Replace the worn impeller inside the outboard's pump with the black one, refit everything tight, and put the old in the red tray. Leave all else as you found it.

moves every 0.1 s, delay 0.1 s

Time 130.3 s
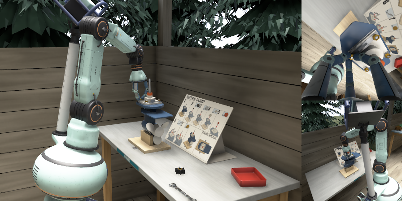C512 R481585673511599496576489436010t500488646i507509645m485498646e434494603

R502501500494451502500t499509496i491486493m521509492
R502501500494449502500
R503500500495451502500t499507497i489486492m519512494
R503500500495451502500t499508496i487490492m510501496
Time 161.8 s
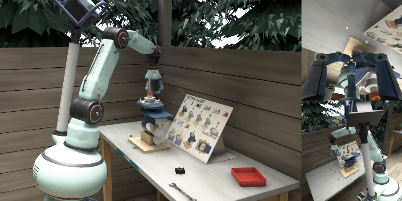C512 R497590707500600499537499407008t500488632i511506632m490506632e454505635

R479560513
R483561509
R485563507
R487563505
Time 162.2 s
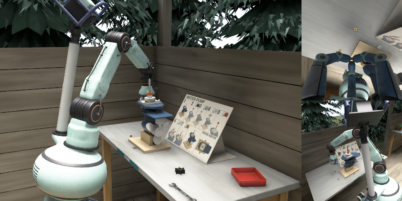C512 R488615713500600499537499407008t500488632i510506632m490506632e456510644

R490562503
R492560502
R495551501
R497538500
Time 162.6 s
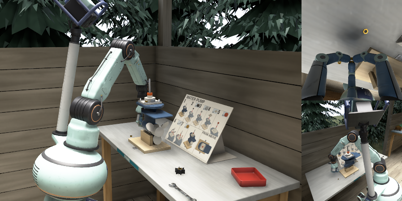C512 R483645715499600499537499407008t500488632i510506632m490506632e461523658

R498525499m508494494
R500513499
R500506500
hold
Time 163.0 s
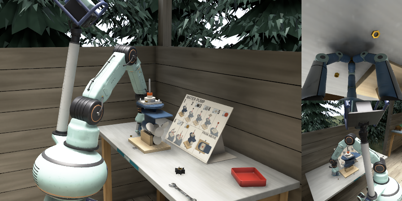C512 R482655715500600499537500407008t500488632i510506632m490506632e463526661

hold
Rt500503499i496497498m504497498
Rt500500501i499500500m501500500
Rt500498500i502501500m498501500
Rt500496500i504502500m496502500
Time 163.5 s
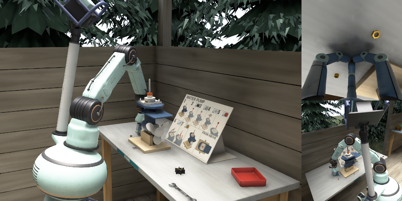C512 R482654715500600500537500407009t500488632i511506632m490506632e463526661

Rt500494500i505503500m494503500
Rt500493501i506503501m494503501
Rt500493501i506503501m494503501
Rt500495502i505503502m495503502
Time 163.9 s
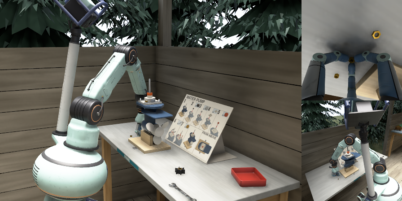C512 R482655715500600500537500407019t500482631i515509631m485509631e463526661

R500500500t500496502
R500498500t500498502
R500498500t500503500i498499499m502499499
Rt500506498i494497497m506496497
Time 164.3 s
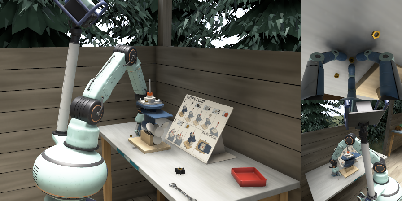C512 R482654715500600500537500407027t500478633i518511633m481511633e462526661

Rt500508496i491495495m509495495
Rt500499500i501501501m499501501
Rt500497502i503502503m497502503
R501496500
